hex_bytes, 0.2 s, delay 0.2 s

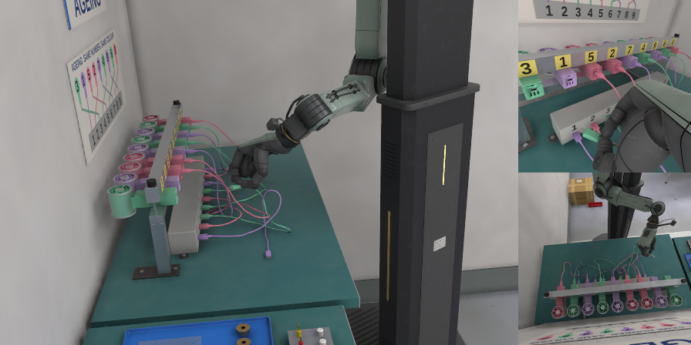R -84 559 1274, -40 87 -28, -62 -3 78, 0, tips 23 46 128, 25 65 131, 8 54 76, -14 51 67. Base. Camera 713, -3 38 93, 100 7 0

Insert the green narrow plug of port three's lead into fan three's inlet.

8E47AC88C6EE8249D8FFF800800800800800800800800800800800800800800800
